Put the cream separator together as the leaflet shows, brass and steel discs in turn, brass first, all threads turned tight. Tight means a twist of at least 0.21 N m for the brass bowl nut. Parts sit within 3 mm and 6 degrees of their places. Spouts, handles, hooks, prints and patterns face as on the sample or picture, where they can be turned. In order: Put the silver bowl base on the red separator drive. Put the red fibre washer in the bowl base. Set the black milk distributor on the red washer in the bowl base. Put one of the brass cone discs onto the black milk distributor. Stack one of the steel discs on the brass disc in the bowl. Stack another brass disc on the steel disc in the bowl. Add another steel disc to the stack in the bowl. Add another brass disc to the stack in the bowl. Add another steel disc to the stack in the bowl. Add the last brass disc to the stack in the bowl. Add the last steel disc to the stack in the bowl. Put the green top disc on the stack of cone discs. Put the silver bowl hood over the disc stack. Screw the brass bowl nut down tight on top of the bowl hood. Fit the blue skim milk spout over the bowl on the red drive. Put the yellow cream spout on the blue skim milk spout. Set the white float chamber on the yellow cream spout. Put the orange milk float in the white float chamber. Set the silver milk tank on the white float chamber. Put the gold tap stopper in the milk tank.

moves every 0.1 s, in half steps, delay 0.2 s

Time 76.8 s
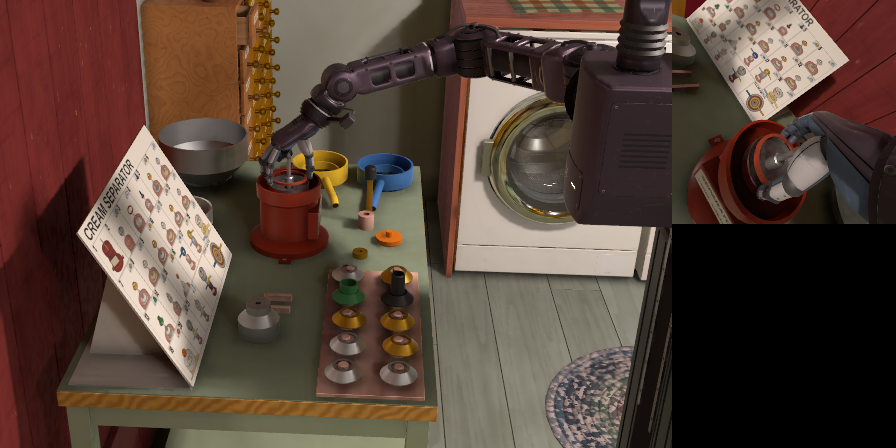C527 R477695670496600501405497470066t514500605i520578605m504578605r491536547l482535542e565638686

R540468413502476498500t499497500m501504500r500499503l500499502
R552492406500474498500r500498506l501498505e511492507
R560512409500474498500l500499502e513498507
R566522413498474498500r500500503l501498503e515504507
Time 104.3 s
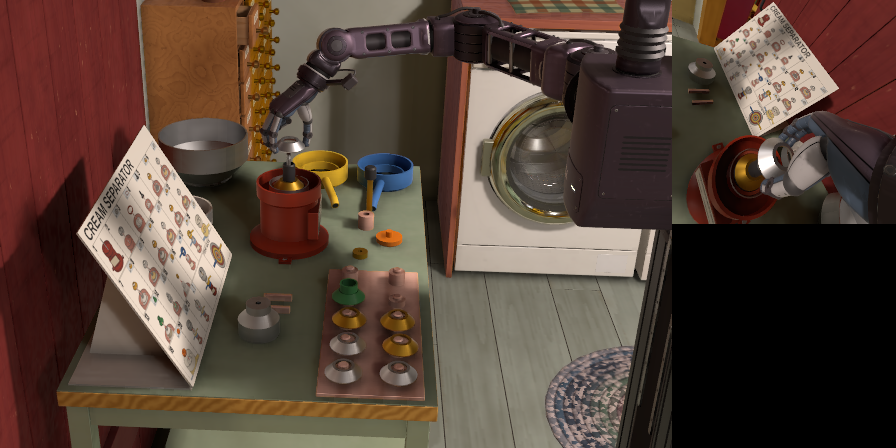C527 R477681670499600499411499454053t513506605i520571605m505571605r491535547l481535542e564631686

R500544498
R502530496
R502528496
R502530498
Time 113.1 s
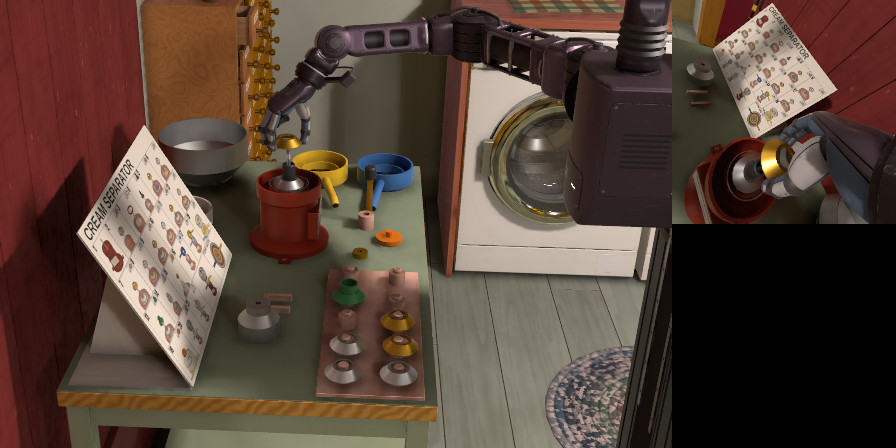C527 R477678670499600499411499454052t512507605i520571606m505573606r491536547l482535542e563631685

R506518495
R509540493e506508503
R506554495
R504556498
R502546498
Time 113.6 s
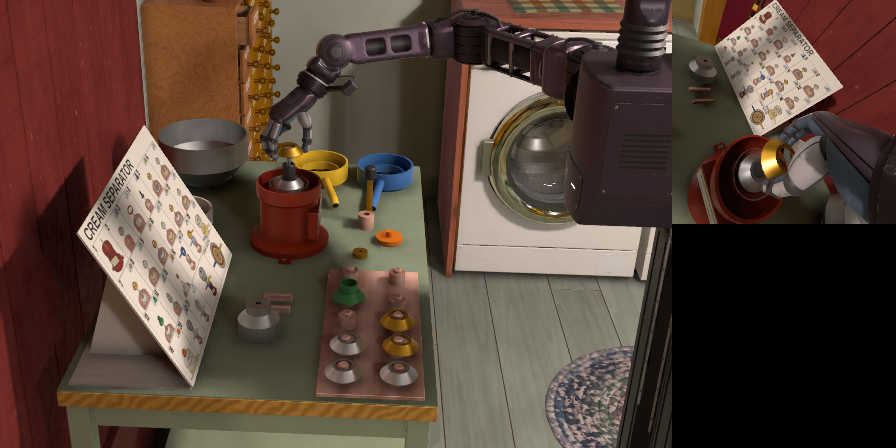C527 R478684669499600500411499454052t512507605i520571606m505573606r491536547l482535542e564632686

R502532498t501508500m500496499
R502528496
R502530496
R500520498
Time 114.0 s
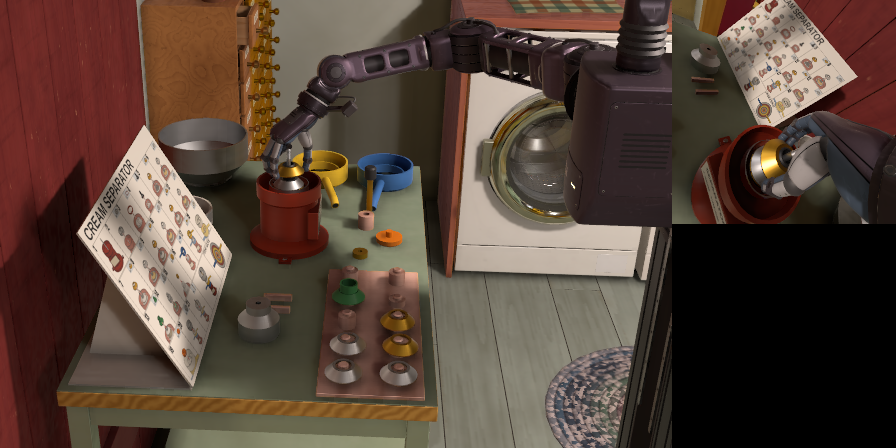C527 R478693670499600499411499454052t512507605i520571606m505573605r491536547l482535542e563636685

R500506498
hold
hold
R502498498t501507500i500497500m500497500
R502492498t500502500i500499500m500499500
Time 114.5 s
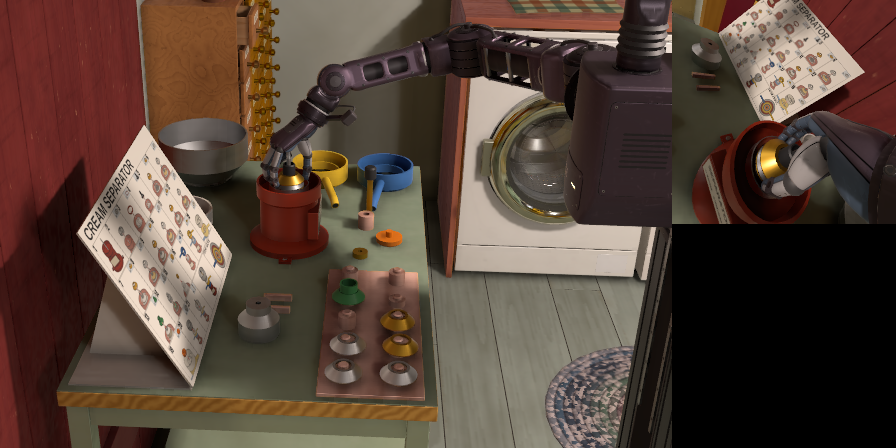C527 R478696669499600499411499454052t512507605i520571606m505573605r491536547l482535542e562638685

R503472494t500499500i500501500m500501500
R501454484t500497500i500503500m500503500
R505454446t500495500i500505500m500505500
R510470409t500494500i500507500m500506500r500500503l500499503e496476500
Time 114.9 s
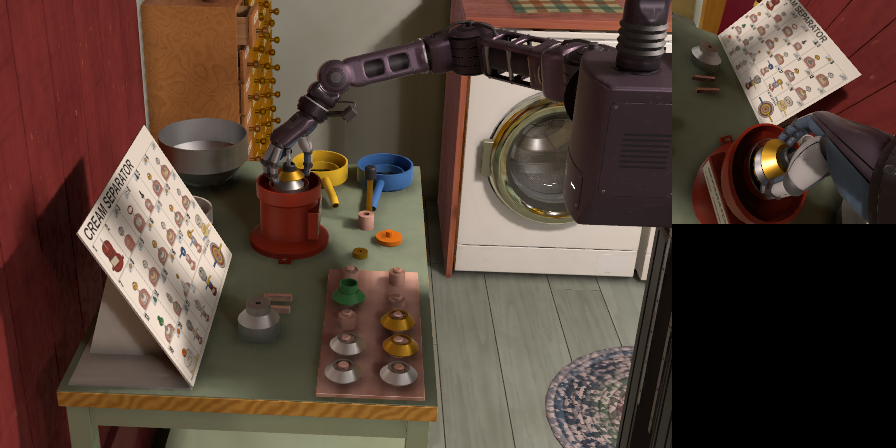C527 R478693669499600499411499454055t512506605i520572606m505573605r491536547l482535542e563637685

R518492387m500504500r500499503e490484495
R524510384r500498506l501498505e489494493
R530524386r500499503l500499502e481498488
R532530386r500500503l500500501e477508484
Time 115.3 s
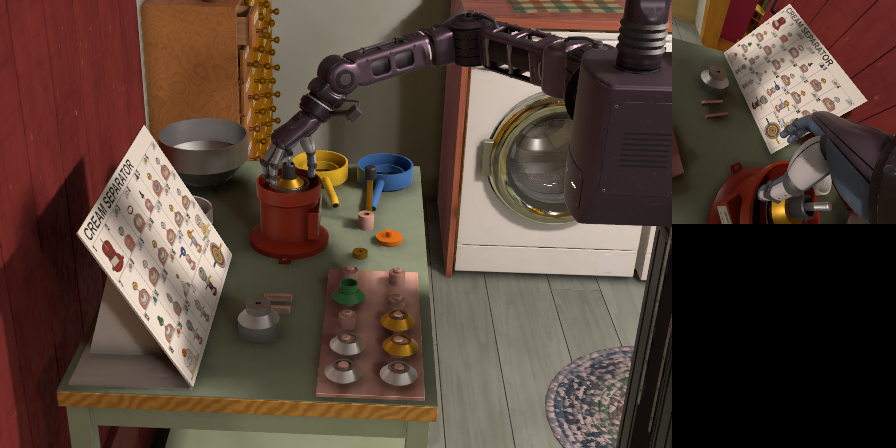C527 R480688650499600500411499454067t512500605i520579606m505579605r491535550l482534545e562632685

R534532388r500500502l500500501e472514480
R537536391
R537538393r500500502
R537538393l501500501
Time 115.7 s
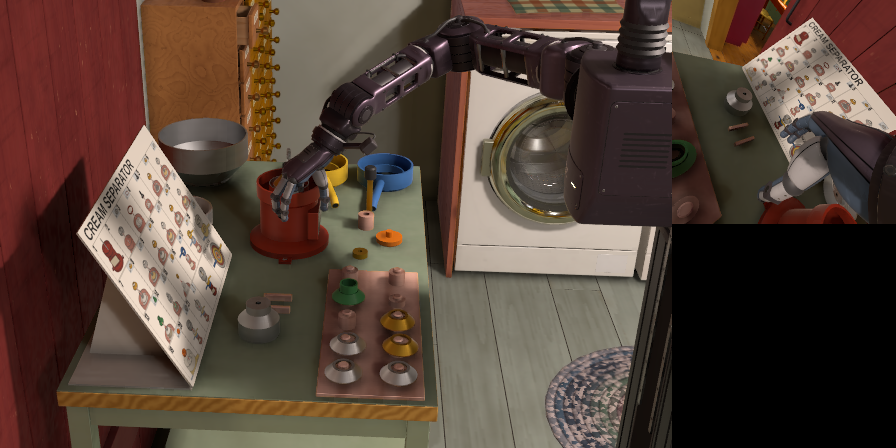C527 R486695627499600500411499454068t512499605i520579606m505579605r491534554l482533547e557633681

R539540393r500500501l501500501
R539540395l500500501
R539540395l500500501
R539540393l500500501e459546434
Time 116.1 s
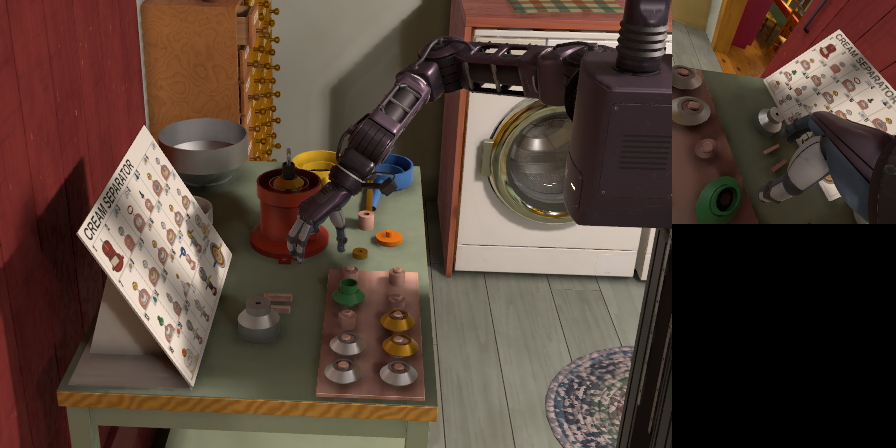C527 R494704605499600500411499454068t512499605i520579606m505579605r491534555l482533549e549641674

R539538393e462546426
R537536397e468546425
R529530416e478540434
R521522440e486528453
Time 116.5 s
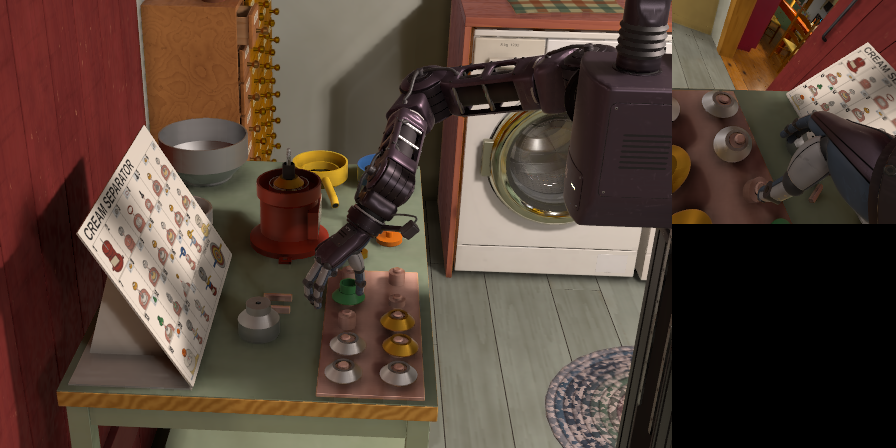C527 R502712583499600500411499454068t512499605i520579606m505579605r491534555l482533550e541651660

R513510467
hold
hold
hold
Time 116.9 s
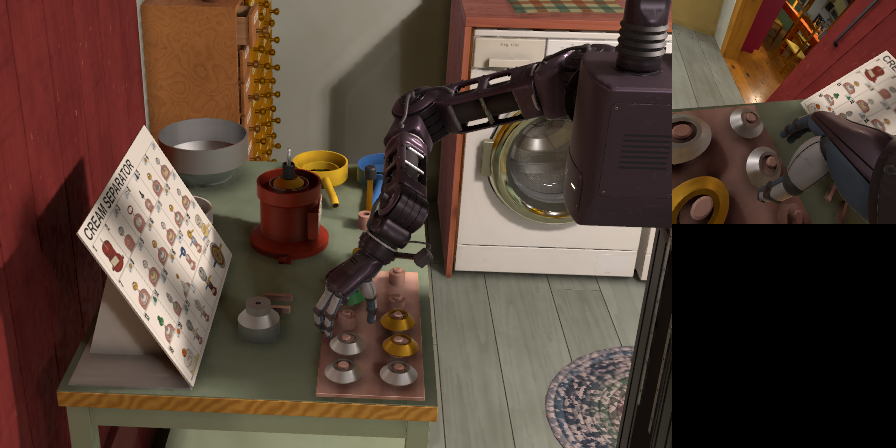C527 R505716572499600500411499454068t512499605i520579606m505579605r491534555l482533550e537657649

hold
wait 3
R500518498
R498538498
R498546498
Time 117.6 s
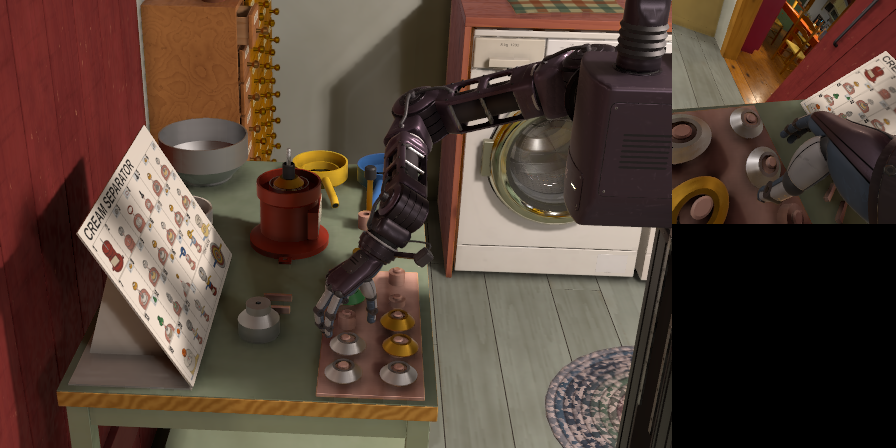C527 R505716572499600499411499454068t512499605i520579606m505579605r491534555l482533550e537657650

R498540498
R500524498
hold
hold
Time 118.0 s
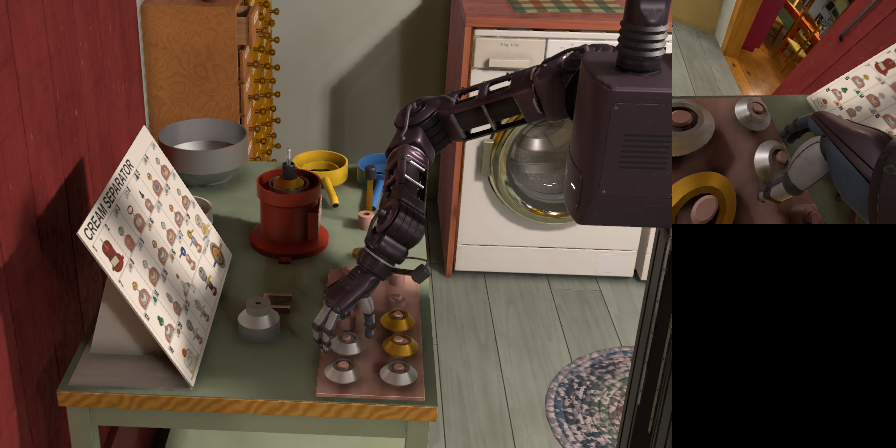C527 R505724572499600500411499454068t512499605i520579606m505579605r491534555l482533550e539662648

hold
Rt500509500i500491500m500495500
hold
Rt500503500i500497500m500495500
Rt500498500i500502500m500495500
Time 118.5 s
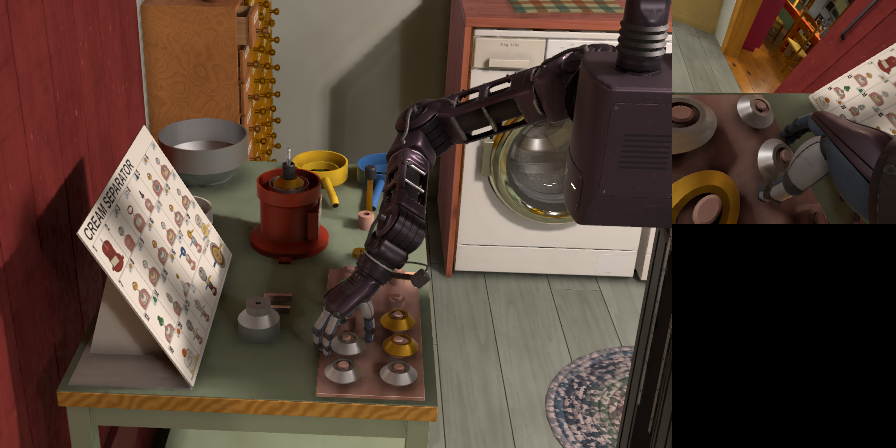C527 R505725572499600499411499454064t512501605i520577606m505578605r491534555l482533550e539663648

Rt500501500i499500500m500499500
Rt501507500i499497500m500498500r500500499l501500499
Rt501510500i499495500m500498500r500500497l501500498
Rt500508500
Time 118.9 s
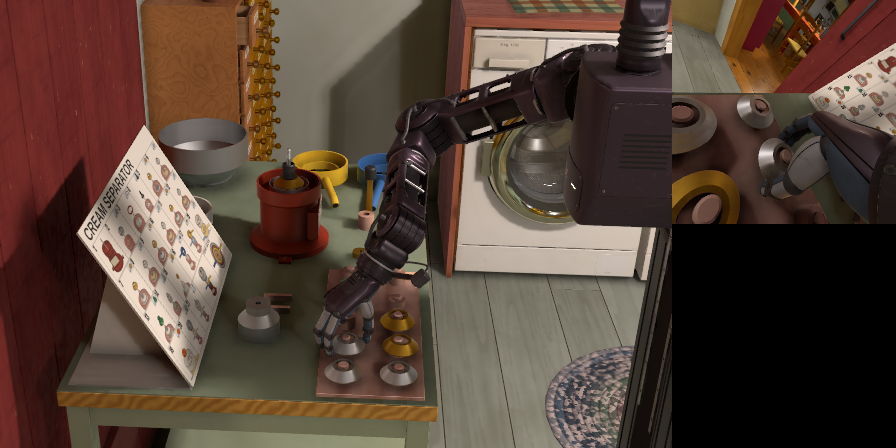C527 R505725572499600499411499454057t512504605i520574606m505573605r491534555l482533550e539663648

R500490498i500495499m500496499l501500498
R500472498t500507499m500495499r500500498l500500498
R497456510i500495500r500500498e492468517
R491446531t500508500r500500498l500500498e495456532
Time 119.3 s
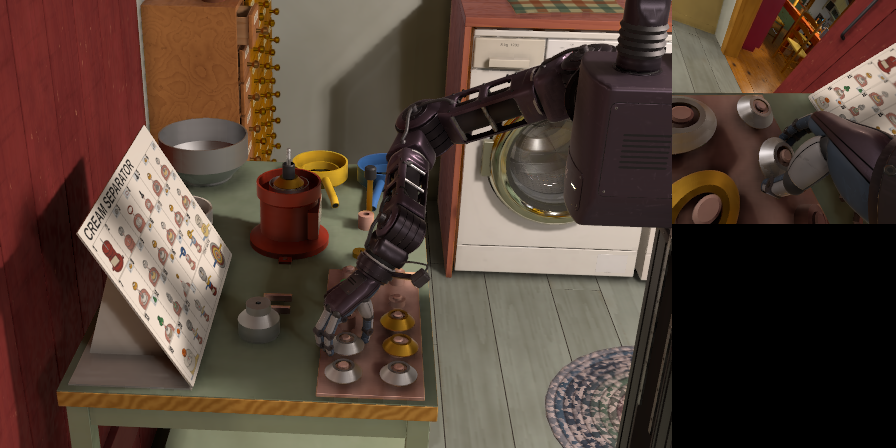C527 R505724572499600499411499454053t512507605i520572606m505573605r491534553l483533548e539662648

R485444557e507450555
R477442580m500497500r500500498l500501498e520446570
R474442594e530442577
R474444598e536440575
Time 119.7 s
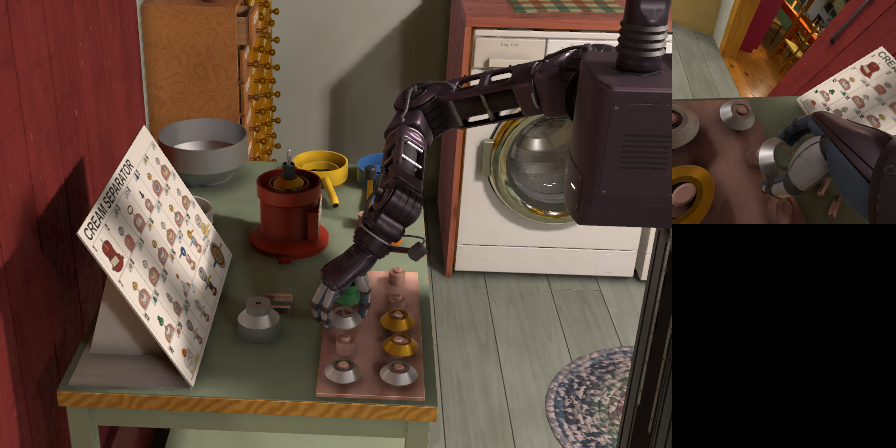C527 R503714579499600499411498454053t512506605i520572605m505572605r492534551l482533545e539655655

R472446598t501508500r500501498l500501499
R472444598
R474444598
R474444598
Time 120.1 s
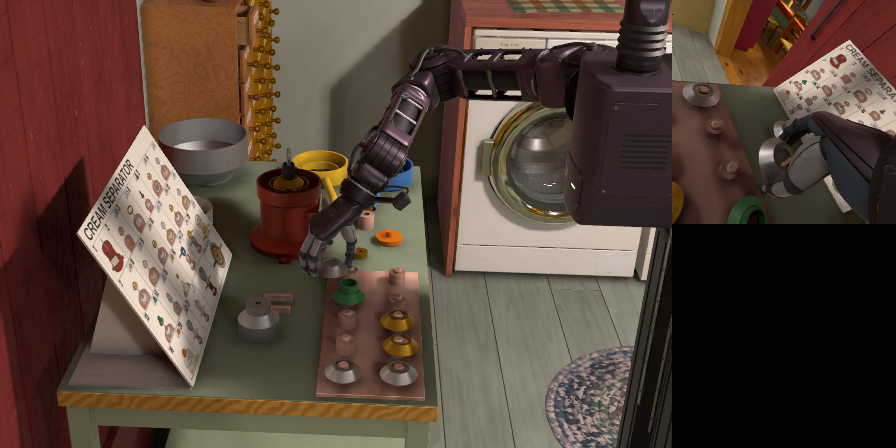C527 R497702599499600499411498454053t512507605i520572606m505572605r492534549l482534544e546642670

R474446598
R472446598
R471448600
R471450602
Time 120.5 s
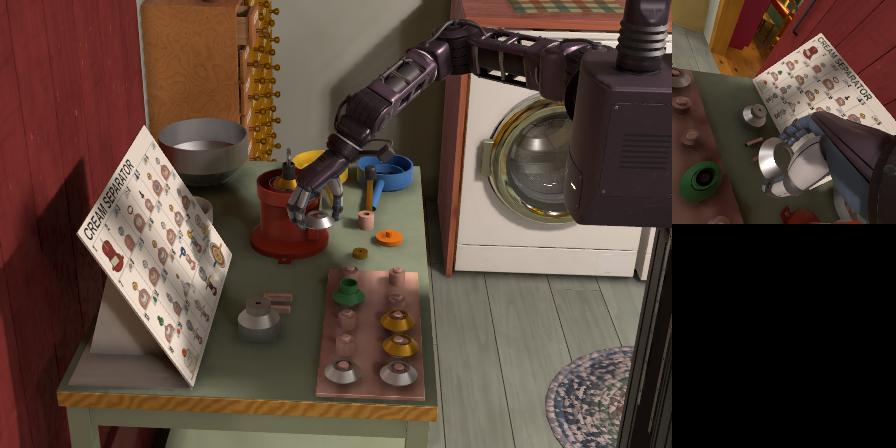C527 R491691620499600499411498454053t512507605i520572606m505572605r492535548l482535543e556634681

R473456602
R471460602
R469472606
R467484606
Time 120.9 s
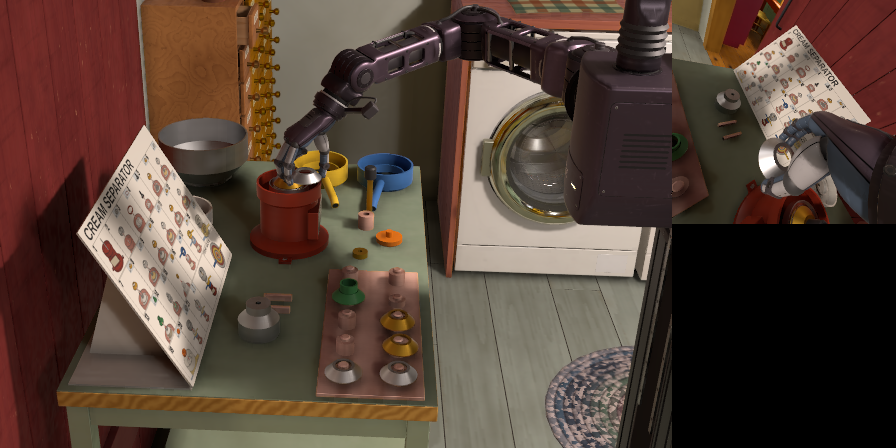C527 R485681642499600499411498454053t512507605i520572606m505572605r492535548l482535543e564629686

R472498594e490500497
R478506572e487500493
R484506543e489502493
R495504516
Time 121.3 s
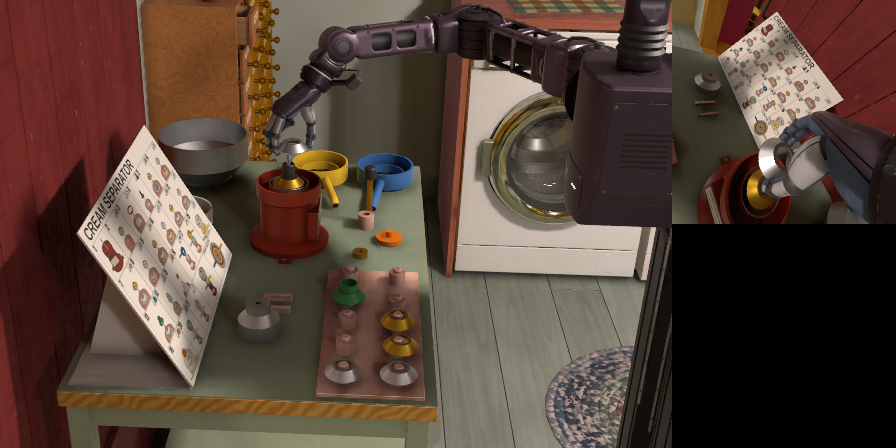C527 R479677664499600499411499454053t512507605i520572606m505572605r492535548l482535543e564629686

hold
hold
hold
hold
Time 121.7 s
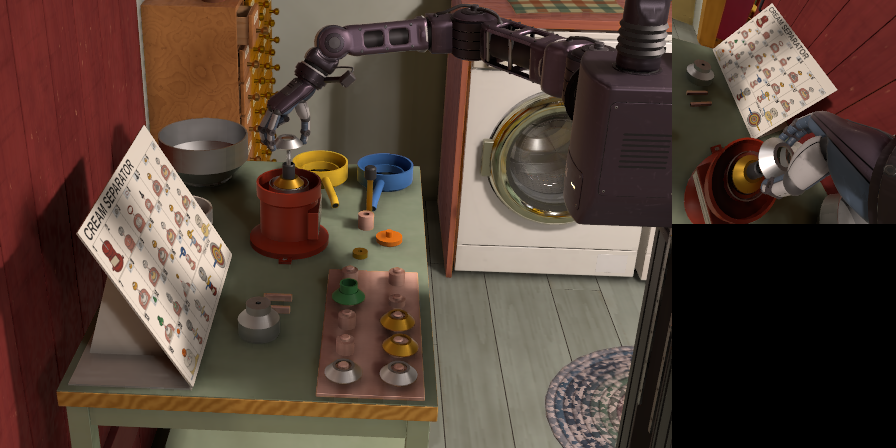C527 R477678670499600499411499454053t512507605i520572606m505572605r492535548l482535543e563630685

hold
R504520498
R506542499
R504556498
R502554498
R502544498
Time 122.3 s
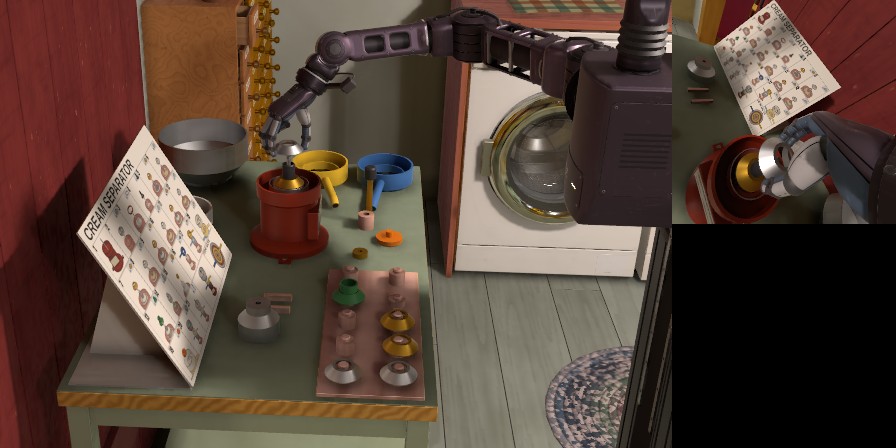C527 R477683670499600499411499454053t512507605i520572606m505572605r492535548l482535543e563631685

R502532498
R502528498
R502530498
R502520498
